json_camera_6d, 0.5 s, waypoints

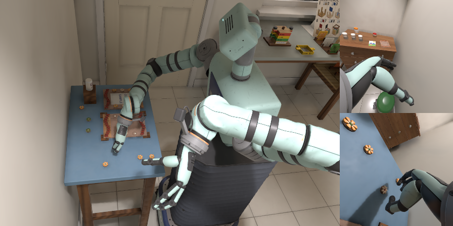R -238 145 1213, -49 61 62, -2 71 -70, 21, tips 14 16 90, 14 63 92, 5 37 62. L -41 154 611, -89 39 22, -28 -87 41, 81, tips 13 10 103, 18 -89 104, 3 -89 105. Base. Camera 1023, 13 -70 -71
{"right": {"position": [-0.238, 0.145, 1.213], "rotation": [0.869, 0.362, 0.337, -0.021, 0.709, -0.705], "gripper": 0.021, "thumb": [0.014, 0.016, 0.090], "index": [0.014, 0.063, 0.092], "middle": [0.005, 0.037, 0.062]}, "left": {"position": [-0.041, 0.154, 0.611], "rotation": [-0.355, -0.302, -0.885, -0.279, -0.869, 0.409], "gripper": 0.081, "thumb": [0.013, 0.010, 0.103], "index": [0.018, -0.089, 0.104], "middle": [0.003, -0.089, 0.105]}, "base": [0.000, 0.000, 0.000]}

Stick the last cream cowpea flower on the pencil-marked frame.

{"right": {"position": [-0.238, 0.150, 1.217], "rotation": [0.867, 0.366, 0.337, -0.025, 0.710, -0.704], "gripper": 0.021, "thumb": [0.014, 0.016, 0.090], "index": [0.014, 0.063, 0.092], "middle": [0.005, 0.037, 0.062]}, "left": {"position": [-0.041, 0.154, 0.612], "rotation": [-0.355, -0.304, -0.884, -0.279, -0.868, 0.410], "gripper": 0.081, "thumb": [0.013, 0.010, 0.103], "index": [0.018, -0.089, 0.104], "middle": [0.003, -0.089, 0.105]}, "base": [0.000, 0.000, 0.000]}
